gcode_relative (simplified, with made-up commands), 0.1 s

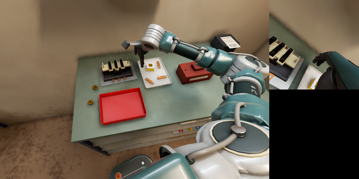R 568 -264 123, 0 1 -100, 98 -18 0, 84, tips 15 -3 124, 24 96 126, 6 96 125, -10 40 66, -21 39 59. Base. Head -24 57. Camera 117 -34 605, 49 -22 -84, -41 -91 0

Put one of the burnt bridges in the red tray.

G91 G1 X10.9 Y20.9 Z-3.8 A0.1 B0.2 C0.4 S84.2
